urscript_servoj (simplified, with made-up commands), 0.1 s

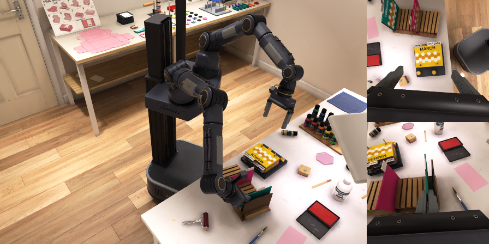R joints 34 66 -46 50 75 83 51, 535 -534 867, 47 54 -70, 75 -66 0, 3. L joints -35 67 -7 54 9 64 81, 536 -174 997, -7 -33 -94, -80 59 -14, 110. Torso joints 572. Base. Camera 623 -1262 1826, -35 69 -64, 89 45 0
right: servoj([0.5962, 1.1587, -0.8002, 0.8689, 1.3093, 1.4477, 0.8986])
right: rq_move(248)
left: servoj([-0.6169, 1.1624, -0.1191, 0.9380, 0.1556, 1.1141, 1.4183])
left: rq_move(0)
set_torso([0.572])
set_base([0.000, 0.000, 0.0000])

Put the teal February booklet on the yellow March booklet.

right: servoj([0.5214, 1.0735, -0.8445, 0.9243, 1.3226, 1.4975, 0.9796])
right: rq_move(255)
left: servoj([-0.6162, 1.1640, -0.1189, 0.9405, 0.1558, 1.1099, 1.4171])
set_torso([0.573])
set_base([0.000, 0.000, 0.0001])
